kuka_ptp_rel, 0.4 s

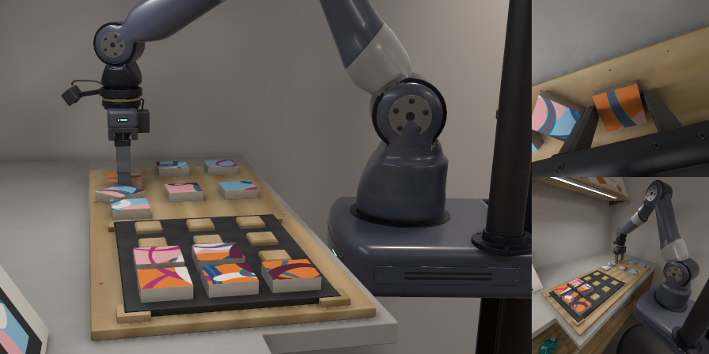R joints 7 39 85 0 57 -18, 524 -57 29, -1 1 -100, 18 -98 -1, 64. Torso joints 426. Camera 323 1143 338, -3 -97 -25, -100 3 2

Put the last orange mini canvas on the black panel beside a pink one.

PTP_REL {A1 -0.08, A2 0.19, A3 0.17, A4 0.00, A5 -0.35, A6 0.08}
